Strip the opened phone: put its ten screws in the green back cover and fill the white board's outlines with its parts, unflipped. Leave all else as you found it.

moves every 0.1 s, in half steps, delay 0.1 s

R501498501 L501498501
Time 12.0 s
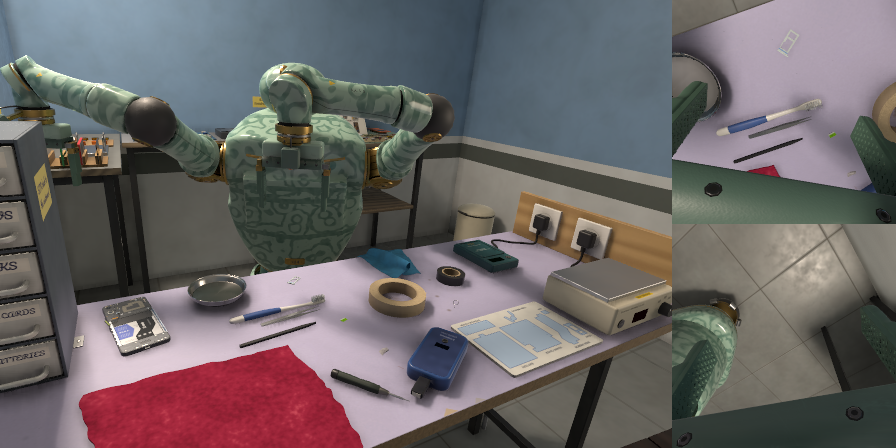C520 R343565469501600500400501495110e412525451 L481563442500600501600500493110e550517463

B499502505
B498507517
R501498501 B496513532
L504500502 B493519547
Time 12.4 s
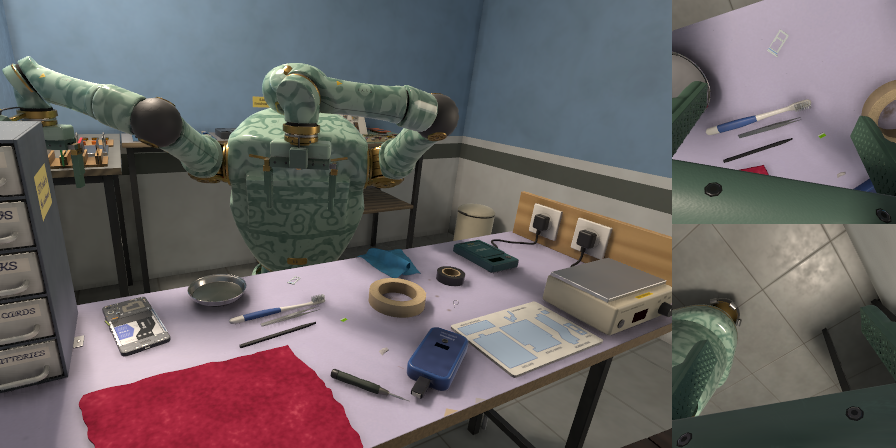C520 R348565466501600500400501491110e416524450 L487563443501600501600499497110e554517465

B491523558
B490526565
B490527568
B491526567
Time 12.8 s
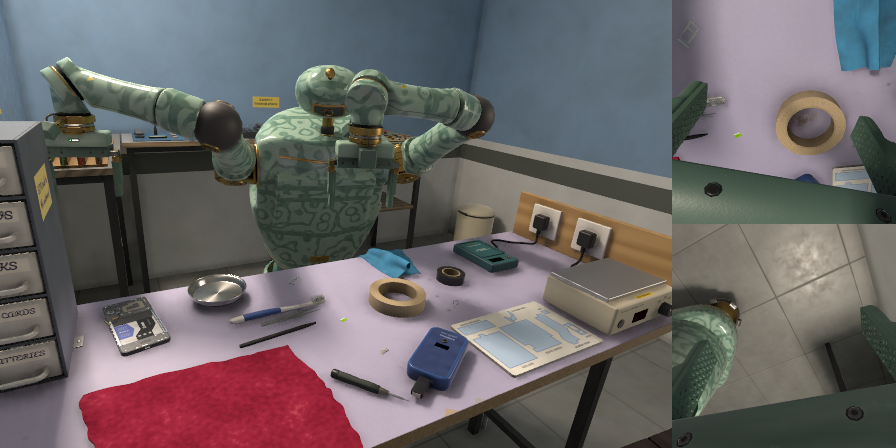C520 R379565449501600501404501473110e445525446 L520563452500600501599500515110e579517484

R500498503 B491524560
B492521551
B495515538
B498509522
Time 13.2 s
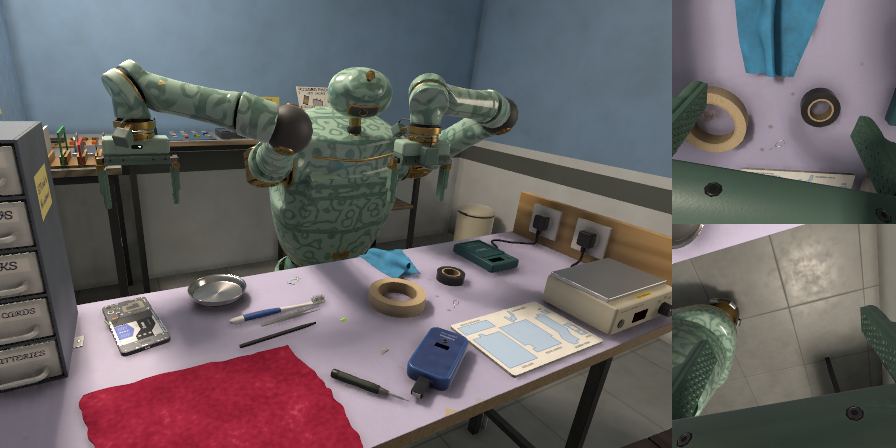C520 R411564440500600501410501457110e478525448 L549563466500600501595500532110e603517510

hold
hold
hold
hold
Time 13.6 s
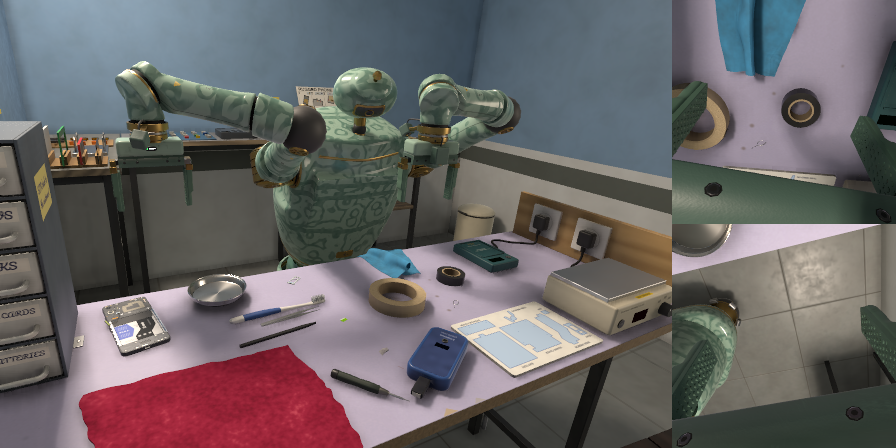C520 R415565438501600501411501455110e485525449 L552563468500600501594500534110e607517516

hold
hold
hold
R500490503e497500500 L498490504e495480510
R498474504499500499500e493494501 L498472504499500499500e485452522
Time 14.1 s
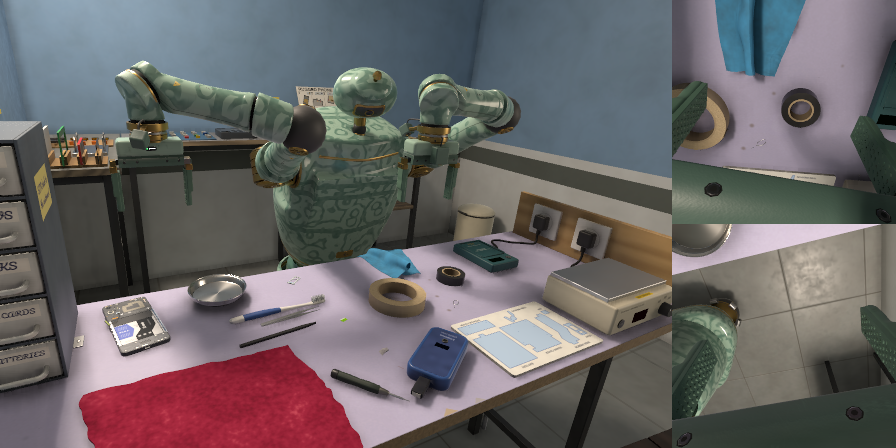C520 R415565438501600501411501455110e485525449 L553563468500600501594500534110e607517516

R495458507e490482507 L497454506e479436527
R497448506e491472511 L497446506e478436526
R501446501e494468514 L500446503e479440525
R501452499e494470514 L500452500e482450519
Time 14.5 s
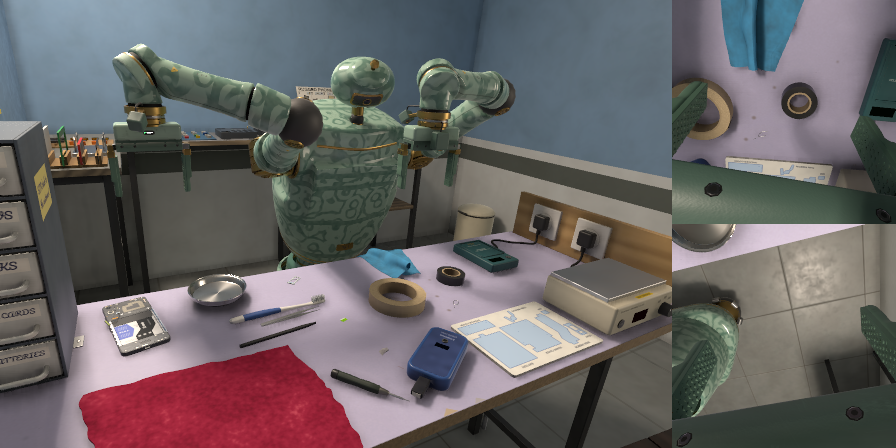C520 R415556439501600500411501455110e483520450 L552554469501600500594499534110e603505521

R500458497e494474511 L501460499e485456513
R501472499e497484508 L503472497e490464509
R501488499501500501500e500498503 L503490497501500501500e494482503
Re503504500
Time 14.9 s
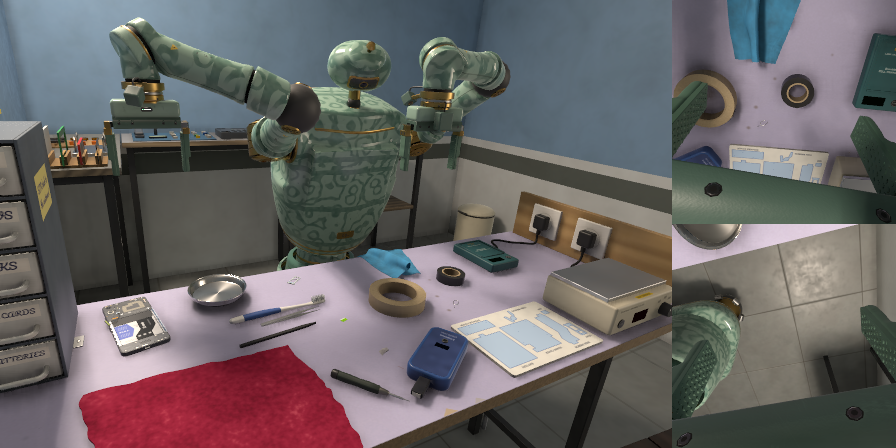C520 R415547439501600500411501455110e482515453 L552545469500600501594499534110e599495524

hold
R500498500
hold
hold
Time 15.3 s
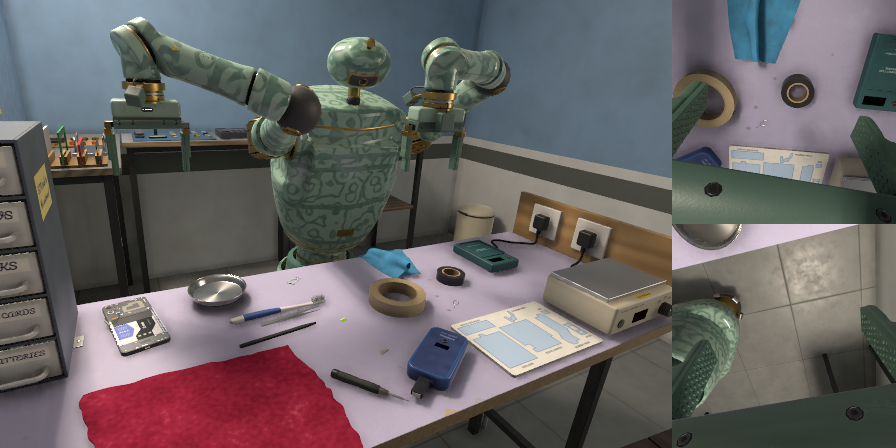C520 R415548438500600501411501455110e482516453 L553546468500600501594500534110e599494524

R500498503
R500496506503498500500
R501494510506494503500e506506500 L499498501
R502492514510492505500e507512499
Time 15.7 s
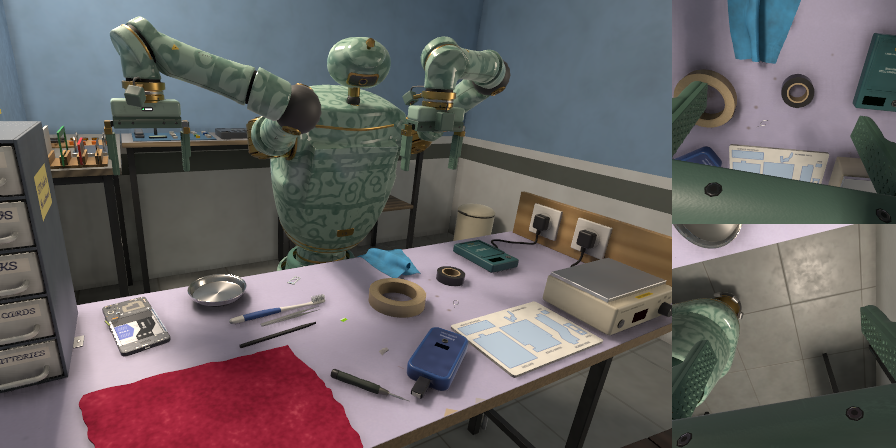C520 R415547439500600502411501455110e482515453 L553546468500600501594500534110e599494524

R501490518514488506500e507512499
R502488523518486508500e507512499
R503484527522484510500e511512501
R504480531526482511500e515514502
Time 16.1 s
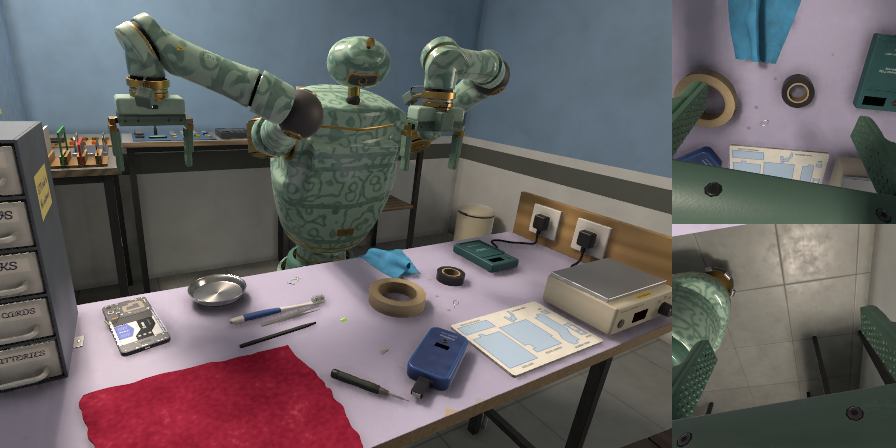C520 R416546442495599512415502447110e484518453 L553546468500600501594500534110e599494524

R507474534529480511500e514518501
R510468537534480510500e514520501
R511464539539480510500e514522501
R515458540542478510500e518526502
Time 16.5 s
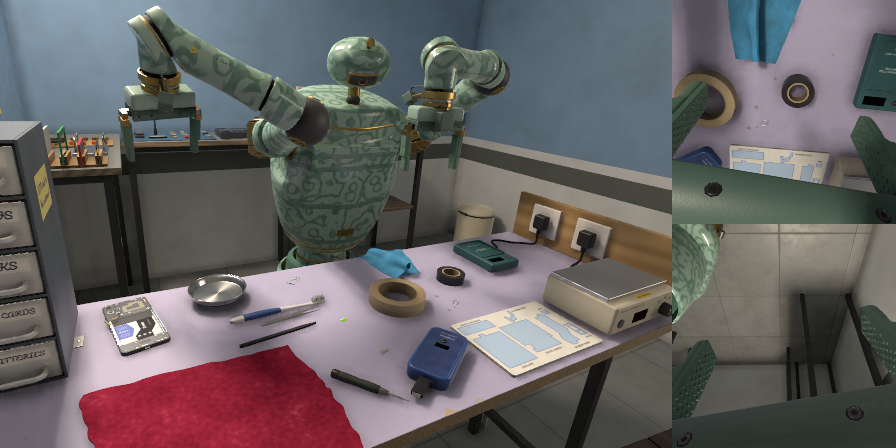C520 R417540449484594532423508436110e487522453 L553546468500600501594500534110e599494524

R522450539545478511500e524530505
R529442541549480509500e521528505
R536436540552484507500e522530507
R546430536555486507500e522534507
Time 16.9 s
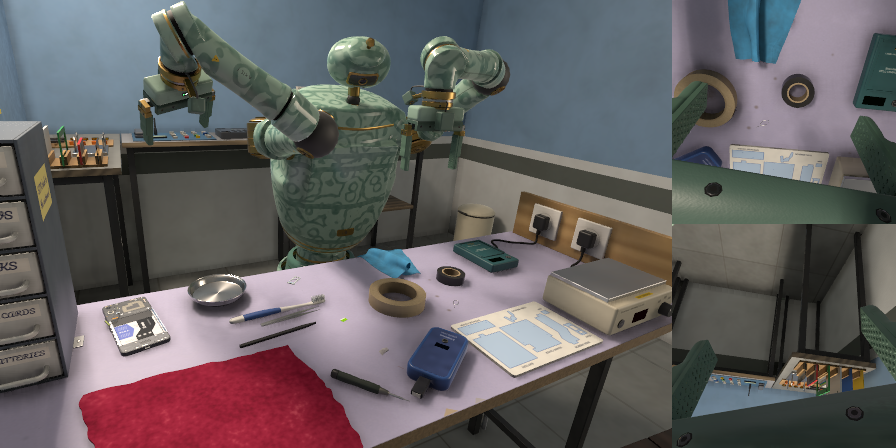C520 R422529458470577557433526430110e492528454 L553546468500600501594500534110e599494524

R558424534558490507500e525538510
R571422530558496507500e524538511
R582420528556502508500e522538512
R595422527553512511500e522540512
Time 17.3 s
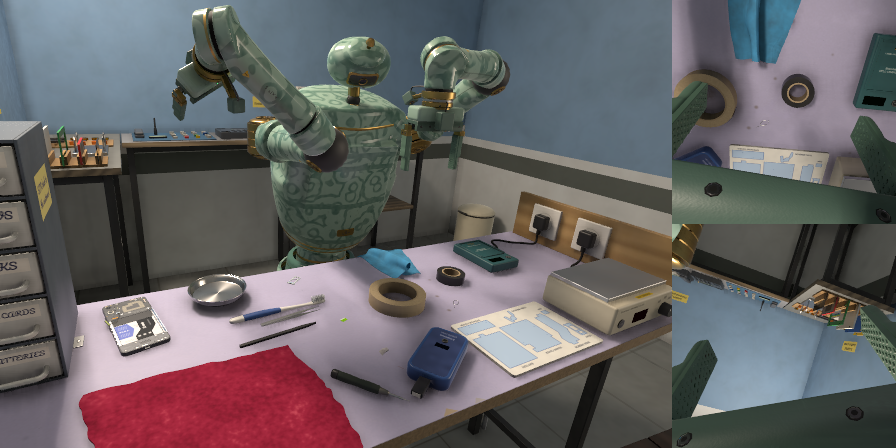C520 R435513465462545580437551441110e497536456 L553546468500600501594500534110e599494524

R609426528547522516500e519538512
R620430531538532527500e512538510
R630436539525544545500e507534507
R636446549512558567500e497528500
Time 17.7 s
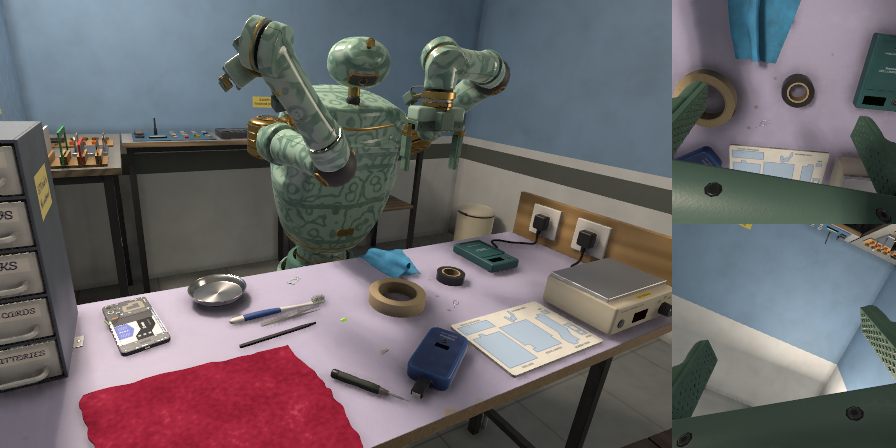C520 R458497470471510595424558471110e502544459 L553546468500600501594500534110e599494524

R642460552503570595500e488522492
R634476549502576612500e477514486
R614490539508576612500e470508482
R599498529514576604500e467502479
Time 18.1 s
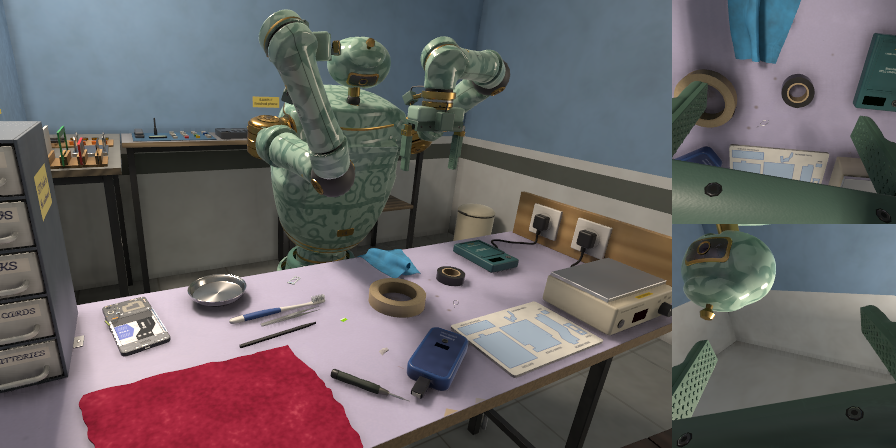C520 R488488480517500599401497517110e500549458 L553546468500600501594500534110e599494524

R594506514520580596500
R602510499516592583500
R598512489485582546500e421470458
R576512485442540499500e408460459
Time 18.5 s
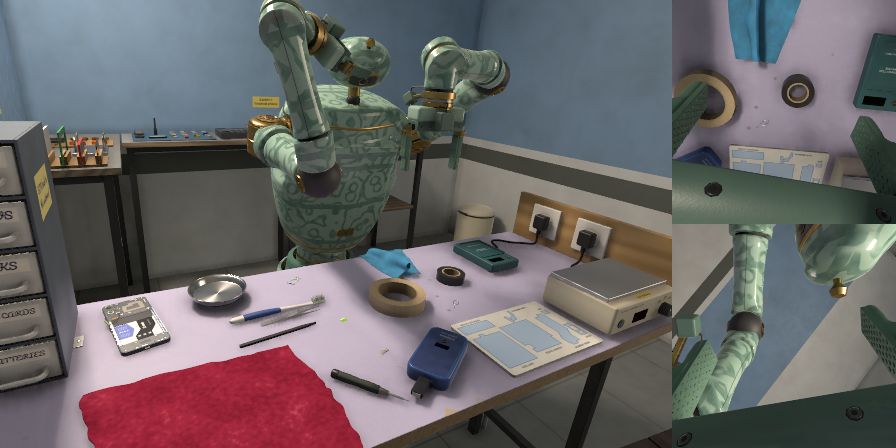C520 R511489482565519574453434559110e492547453 L553546468500600501594500534110e599494524

R546508485421496472500e418460469
R525504486421474467500e430464480
R515500487429464464500e438468486
R511496485434462463500e441470489
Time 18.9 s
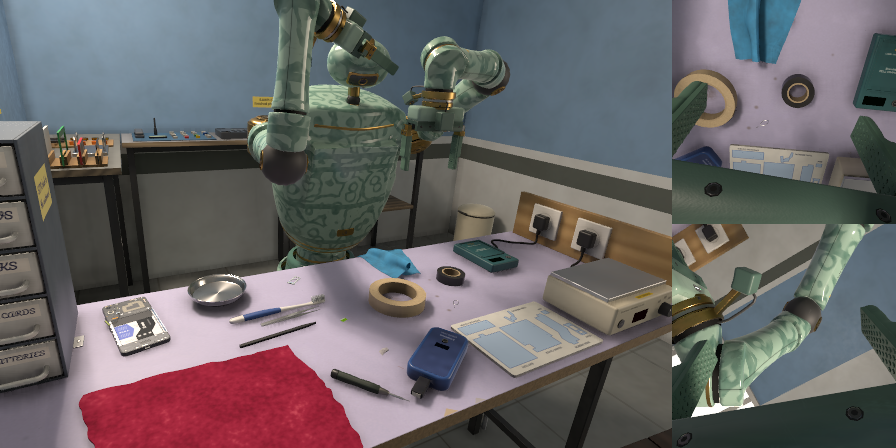C520 R523491479575542552454477586110e475539447 L553546468500600501594500534110e599494524

R509496481441462462500e444472492
R508496476445464463500e448474496
R507496475448466464500e448474499
R507500472449468465500e449476500
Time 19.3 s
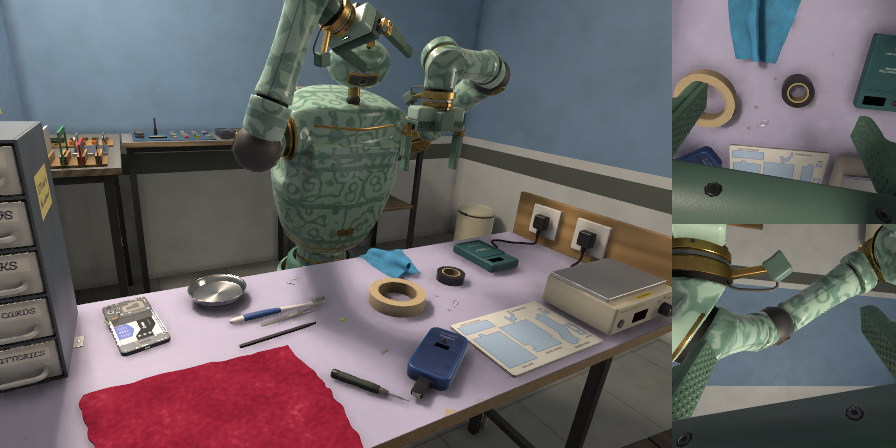C520 R526491474572546552432530567110e463533445 L553546468500600501594500534110e599494524

R507506469452472468500e453476502
R506512468450474472500e457476504
R507522469449476479500e460470507
R507538472448476491500e460468509
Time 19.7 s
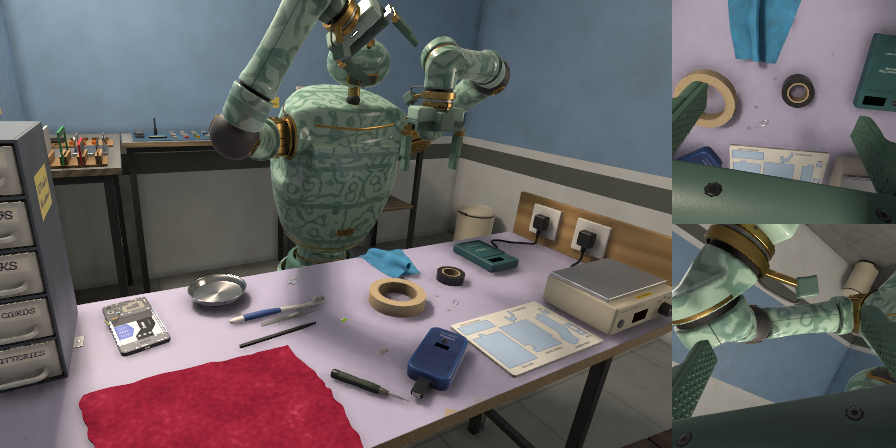C520 R527492467572549549432566533110e452527446 L553546468500600501594500534110e599494524

R503556473446478503500e467462511
R497570476448482515500e475464512
R491574478452484525500e480464513
R482574481456486532500e488460514
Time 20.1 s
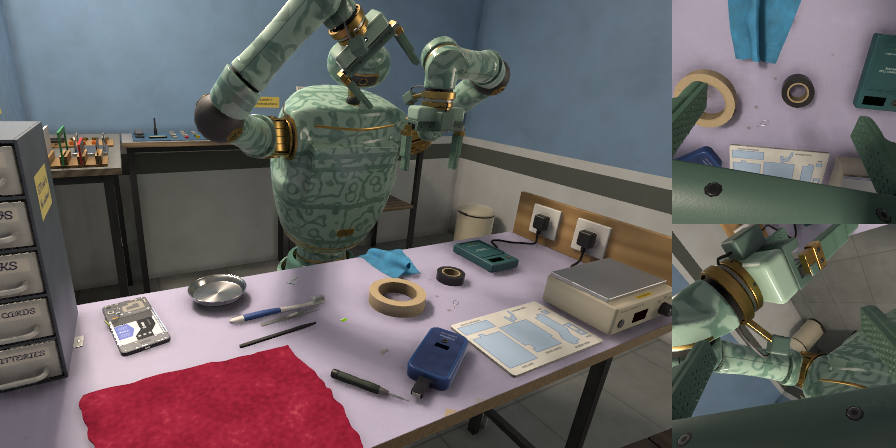C520 R528504461564567538429571494110e445520448 L553546468500600501594500534110e599494524

R475570479462490535500e490462512
R468564477467492535500e489464515
R463556477472492534500
R461546478476492533500
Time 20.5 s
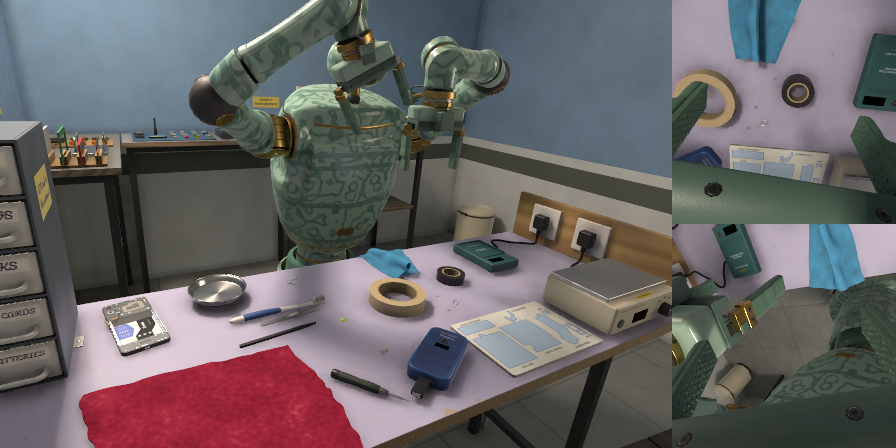C520 R523520457541589520416545469110e442512451 L553546468500600501594500534110e599494524

R463538480480492529500
R461532481483494526500
R463526483486496523500
R468520486489496521500
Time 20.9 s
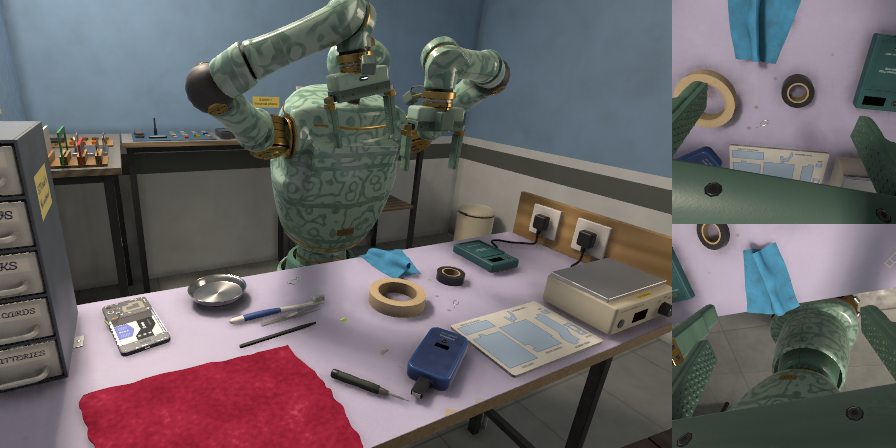C520 R515529452519598508411520459110e440507453 L553546468500600501594500534110e599494524

R471518489492496518500
R475514490494498517500
R479508492495498513500
R485506495497498508500
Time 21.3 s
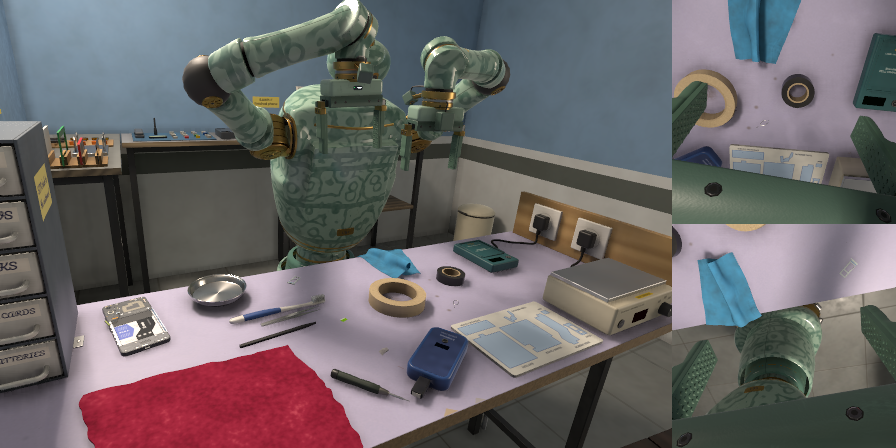C520 R508534449505600502410505456110e439504455 L553546468500600501594500534110e599494524

R490504498497500506500
R494500500
hold
hold
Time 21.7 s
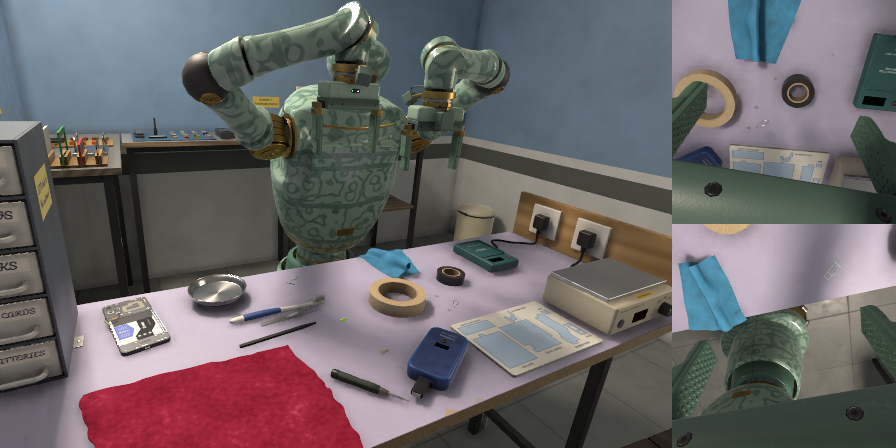C520 R506535448500600500411500455110e438503456 L553546468500600501594500534110e599494524

hold
hold
hold
R500498503
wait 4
L500498497497502500500
L499498493494504500500
L501500489489508499500
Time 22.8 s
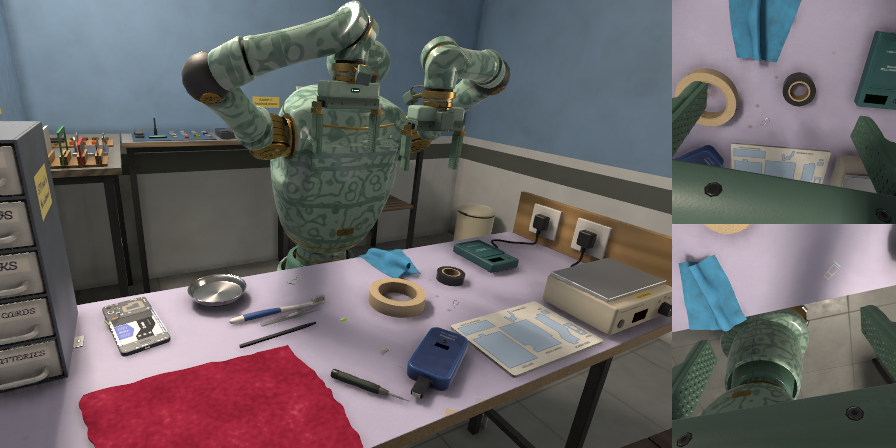C520 R506535448500600500411500455110e438503456 L553546468500600500594500533110e599494524

L501500483486510499500e506502503
L501496477483512499500e503496506
L498494472480516499500e504498504
L499492469477518499500e507500505
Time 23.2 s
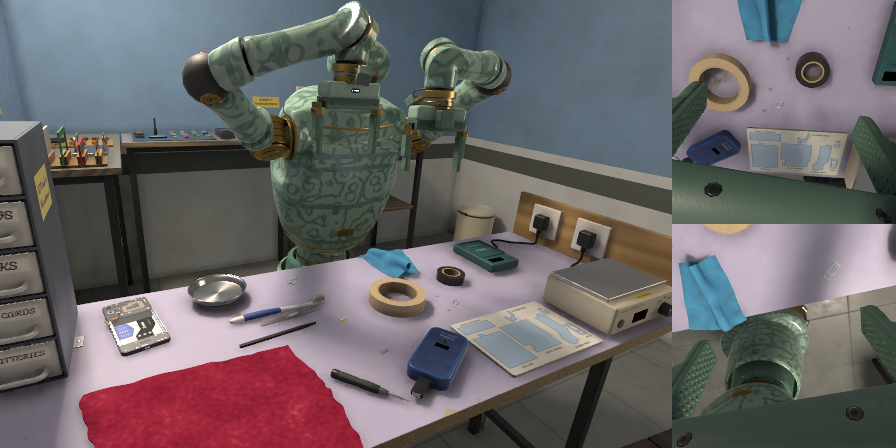C520 R506535448500600500411500455110e439504456 L553545463500599489597503525110e600494525

L499490463473522497500e510502505
L499484457468526494500e511502506
L496478455464530493500e512502508
L494472452462534491500e512502508
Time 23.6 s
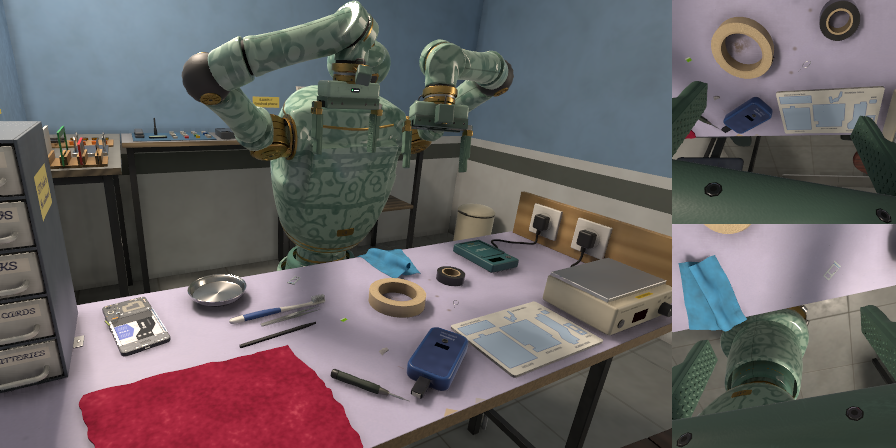C520 R506535448500600500411500455110e439503456 L552543454498595468600504506110e602495526

L491464449458538490500e512498510
L484456450452542486500e514498512
L480446451448546482500e515502511
L474438456446550476500e517506509
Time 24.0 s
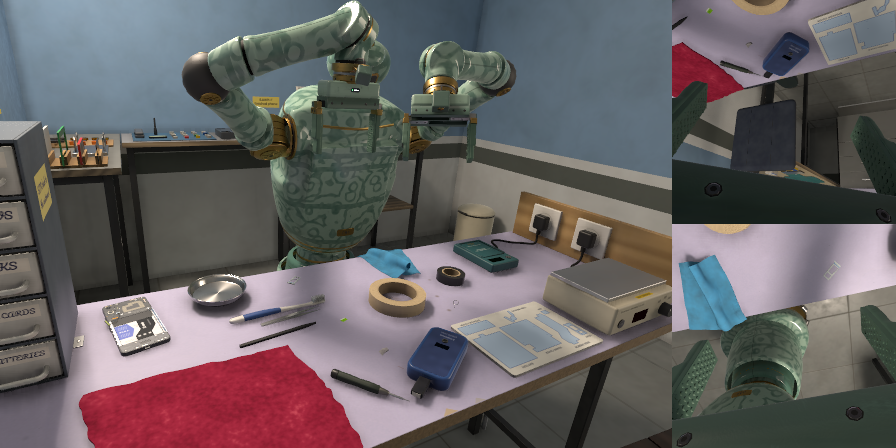C520 R506535449500600500411500455110e438503456 L549535443491580440597492476110e604495528

L469432460443552470500e517506509
L463430466439554463500e515506508
L459432473437558455500e515510505
L455436484434558449500e518520499
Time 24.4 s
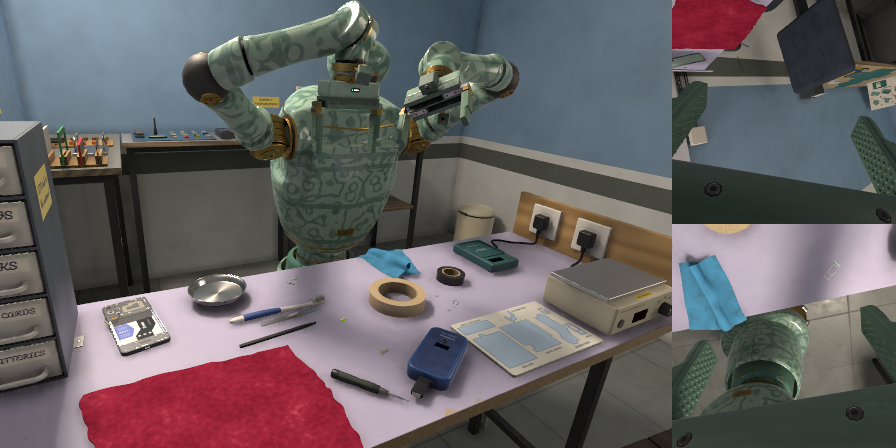C520 R506534449500600500411500455110e438503456 L542521434478552417574454451110e607496529

L451438493432556443500e518520499
L443438509428556439500e516518499
L440448517427556434500e513520496
L449470509424552429500e510528488
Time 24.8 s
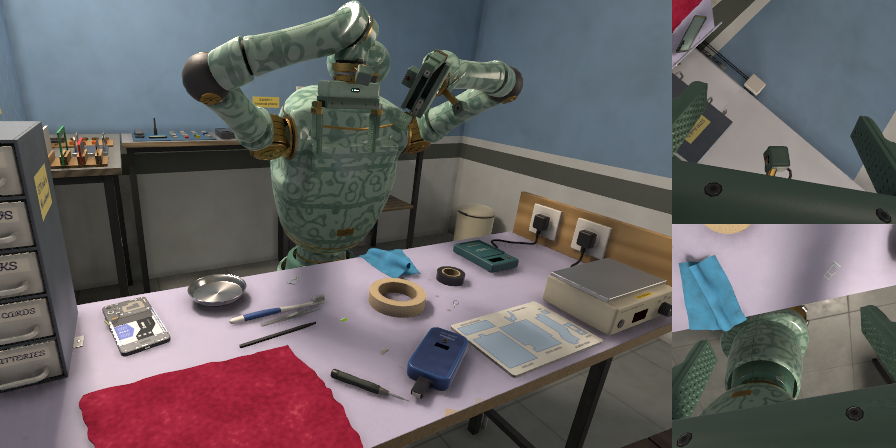C520 R506535449500600500411500455110e438503456 L531507434455520413524409466110e611499529

L463482504423548427500e510528488
L478478523425546433500e513510505
L492470551433546442500
L502474568439548445500
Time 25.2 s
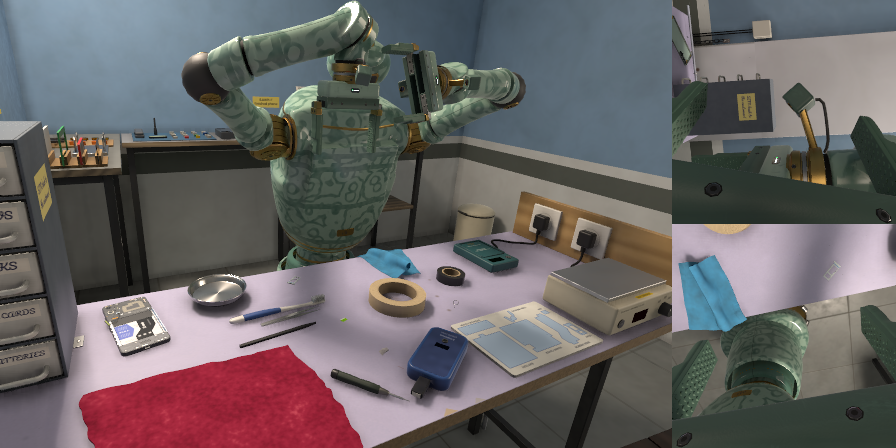C520 R506535448500600500411500455110e439504456 L523502438430503428471407524110e613502528

L509488575445548445500
L518508579449546444500
L529522582453546443500
L541534584459546443500e518482546
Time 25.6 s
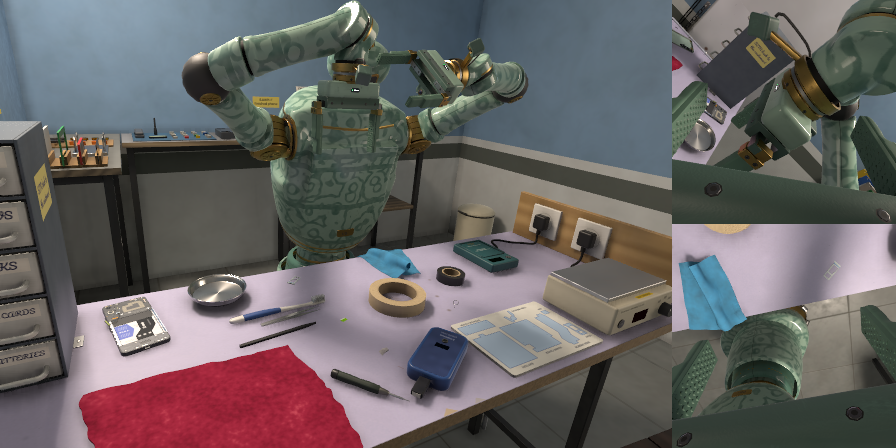C520 R506535448500600500411500455110e439504456 L527502454412511455457443570110e618499537

L554544583464546443500e512478546
L565550584470546443500
L577552581478544447500
L586550579485540448500e511490542
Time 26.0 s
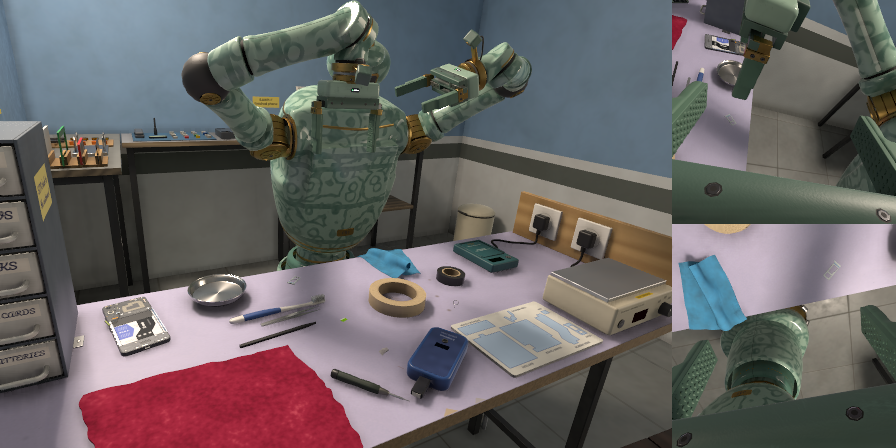C520 R506535448500600500411500455110e438504456 L540512472411540479470482594110e622496547

L591544579489538453500e507486543
L593538581496538457500e507490540
L591536576498538459500
L583538565491544457500
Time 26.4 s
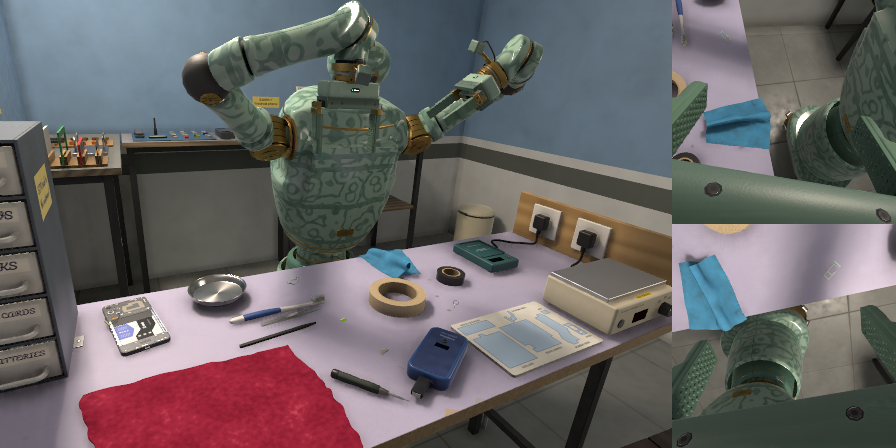C520 R506535449500600500411500455110e438504456 L561521489425566499495495600110e625494557

L566540543478550458500e506506503
L550538522472556460500e506512489
L545534511473556462500e504512483
L544528503476552465500e504512483
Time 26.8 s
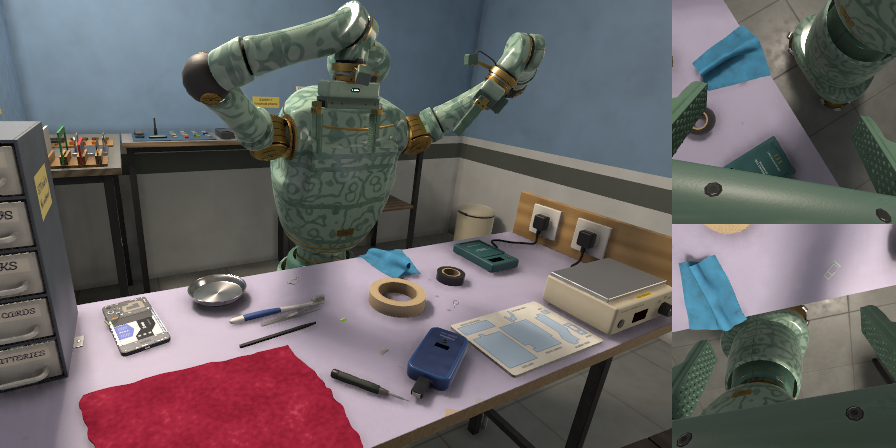C520 R506534448500600500411500455110e439504456 L575530497450586510533508594110e627496559

L543520499477548469500e505512487
L540514496480544472500e503510489
L537510496483540472500e502508490
L533508494487534474500e502510487
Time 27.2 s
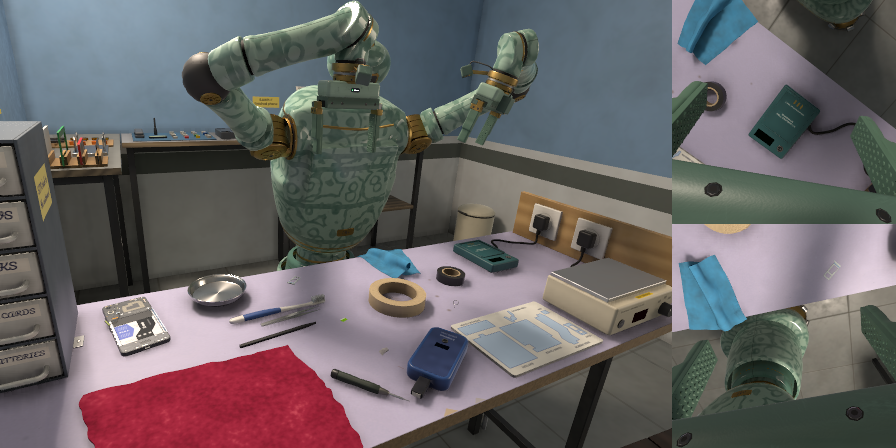C520 R506535449500600500411500455110e439503456 L584534497473596509566512574110e628499556

L531502493488530478500e503510492
L529500493491526481500e503510492
L524500494492522483500e503508494
L520500495492520485500e503506497
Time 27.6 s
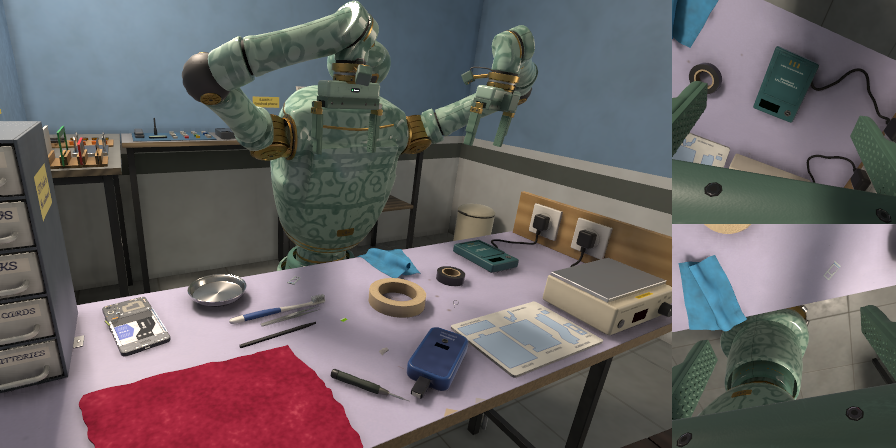C520 R506534448500600500411500455110e439504456 L591535495490599504582506557110e629501554

L516498496495516488500e503506497
L514496498496512490500e502506496
L510498499496508493500e501504499
L507498499499506496500e500502497
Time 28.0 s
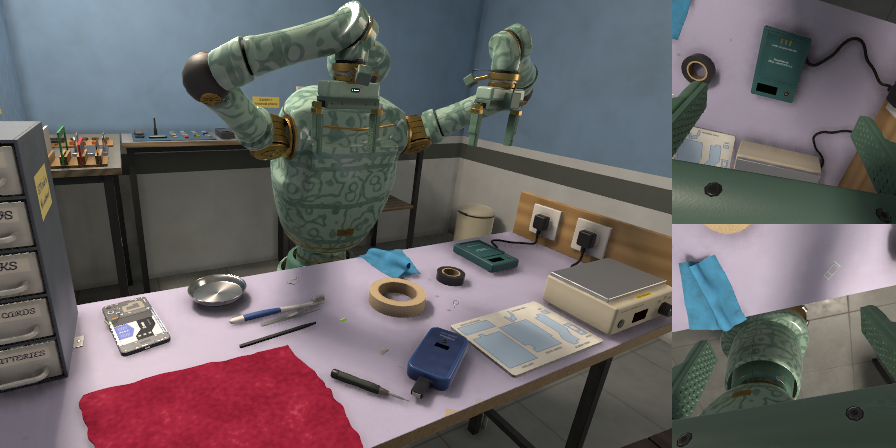C520 R506535448500600500411500455110e439503456 L595535494498600501588501547110e629503554

hold
L500498500499500499500
hold
hold
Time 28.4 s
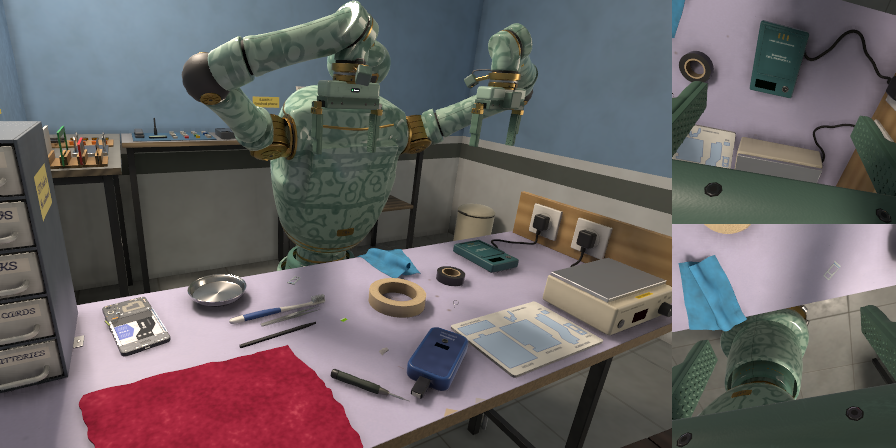C520 R506535448500600500411500455110e439503456 L595535493500600500589500545110e629503553

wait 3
L498498504
hold
L499498501
hold
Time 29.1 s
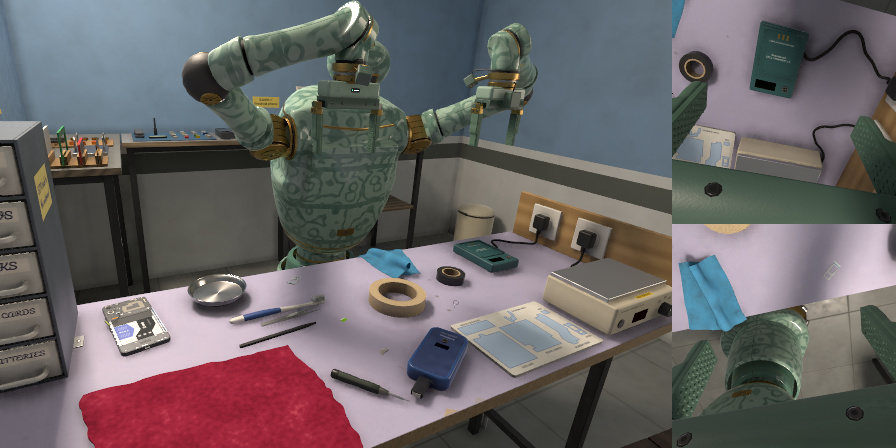C520 R506535448500600500411500455110e439503456 L595535494500600500589500545110e629503554

hold
B501500496
B503499487
B507498474
B510497460
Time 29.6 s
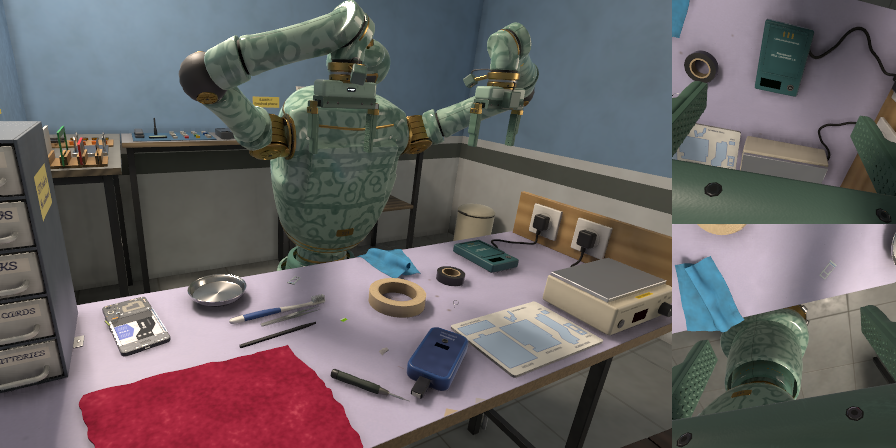C520 R503534448500600500409500458110e437503456 L593535490500600500590500543110e629503551

B513497449
B515496440
B517495433
B518495428
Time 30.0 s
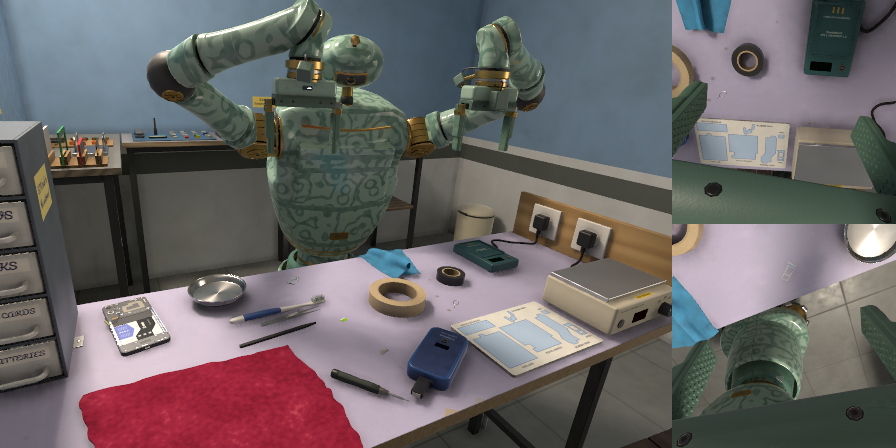C520 R482534442500600500404500473110e420503461 L578535469500600500596500528110e624503526

B519494426
B519494426
B518495429
B517495434
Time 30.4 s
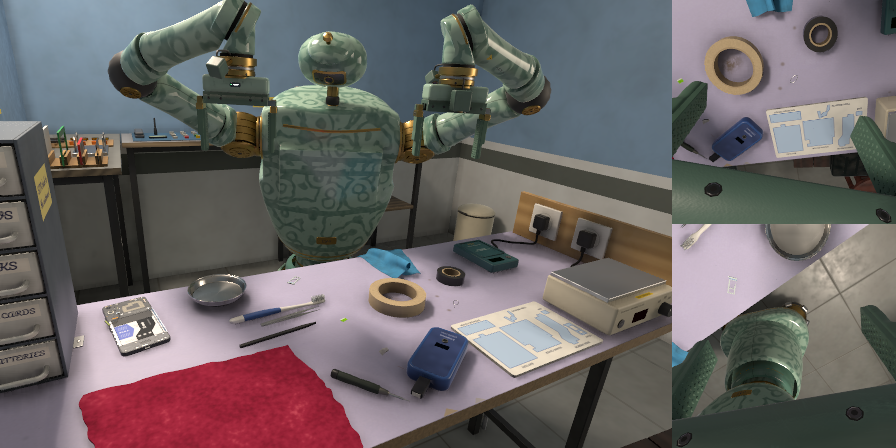C520 R452535440500600500400500495110e396503472 L552535445500600500600500505110e610503490

B515496442
B512497452
B509497463
B506498475
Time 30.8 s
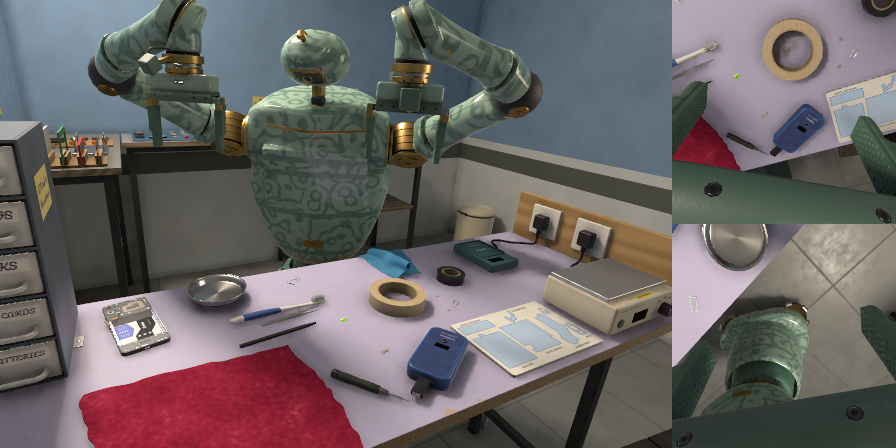C520 R430535443500600500401500512110e379504485 L529535431500600500599500489110e593503464

B503499488
hold
hold
hold
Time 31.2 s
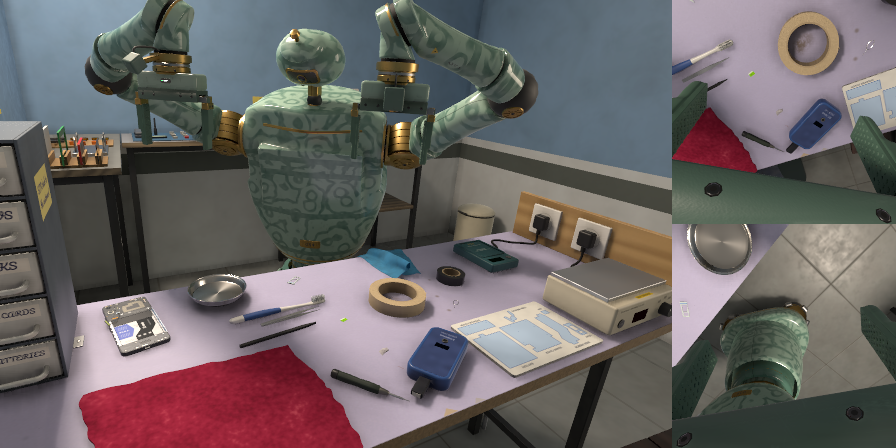C520 R426535444500600500401500515110e375504489 L525535429500600500599500485110e587503458

hold
R501508507 L484520506500502500460
R505518514 L468542513500504500460
R506526519 L454558518500506500460
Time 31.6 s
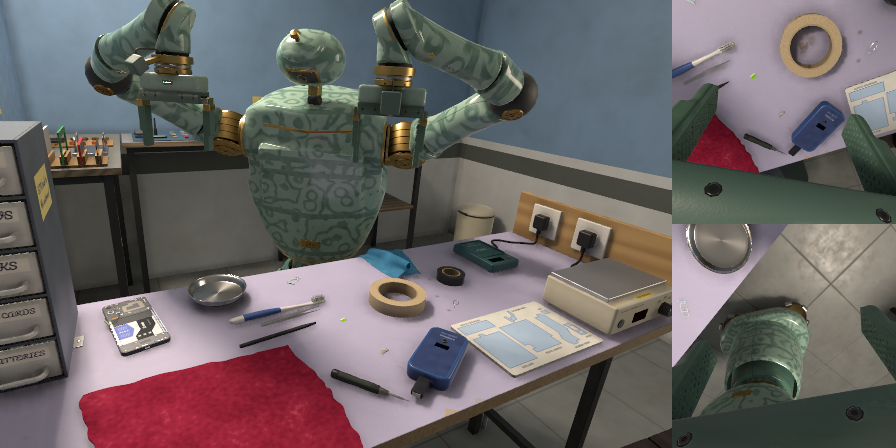C520 R426536445500600500401500515110e375504489 L523538430500600500599500484080e587504457

R507532523 L445568520500506500460
R509536527 L442574520500508500473
R509540530 L442574520500508500500
R509542530 L442574520500508503500
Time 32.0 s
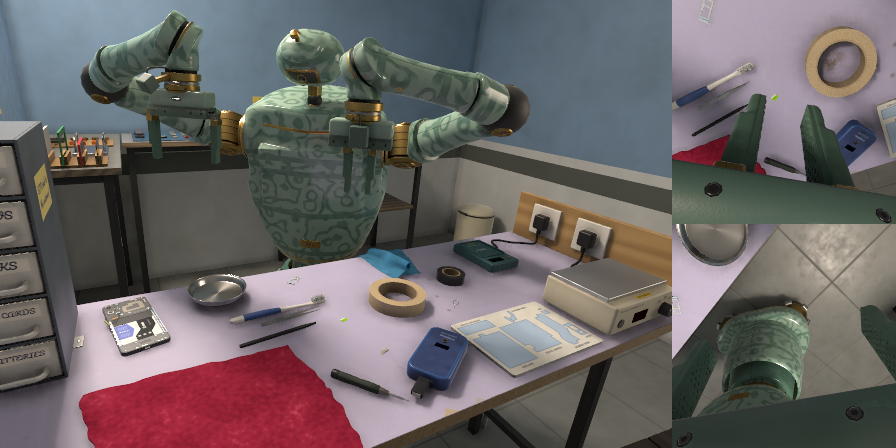C520 R428543450500600500401500515110e372508489 L511553434501600500598499479028e581511450

R510542532501498499500 L442574520500508503500
R510542532 L444574521500506500500
R510540529 L442574523500508500500
R509540527 L441574521500508500500
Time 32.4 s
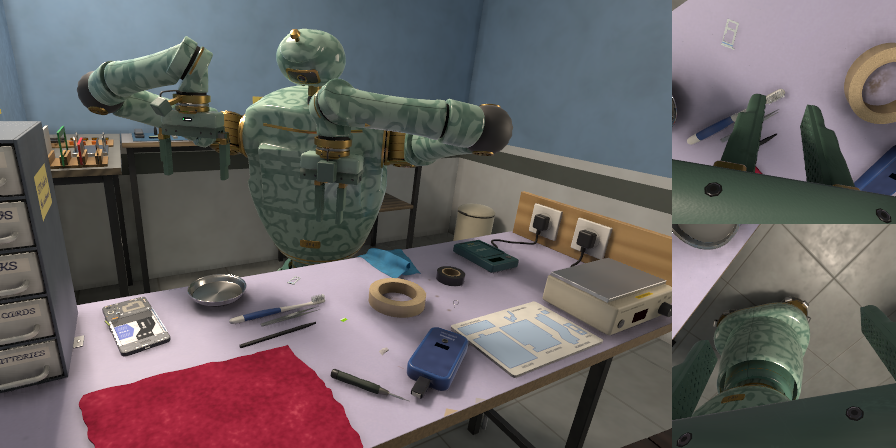C520 R430553456500600500401500515110e369515489 L498570439501600500596499474028e572520443

R509538527 L444574519499508501500
R507532526 L445572520499508501500e447552481
R508524520 L448566520501506501500
R505518514 L457550515501504501500
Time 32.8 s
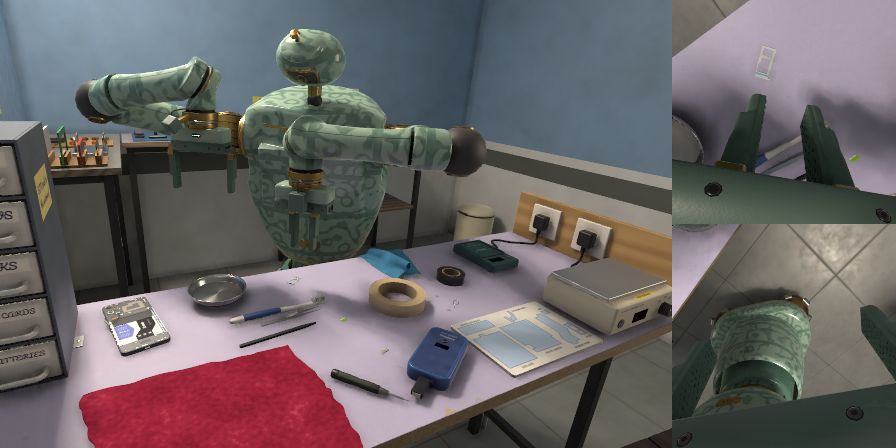C520 R432561461500600500401500515110e367519489 L486586444501600500595500468028e560530438

R504512510 L470532511499504501500
R501506507 L485514508
hold
L500500500
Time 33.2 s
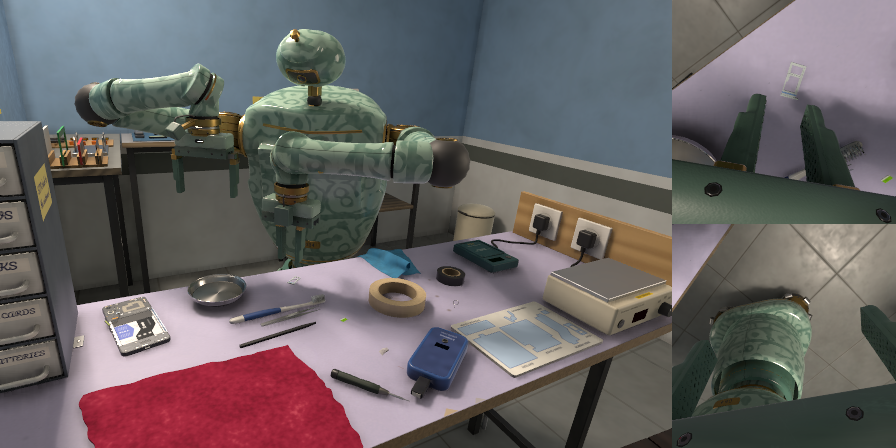C520 R433563463500600500401500515110e367521489 L480592446500600500594500466028e553535437

hold
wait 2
L503512494500504500500
L503528489500508500500
L503530489500508500500
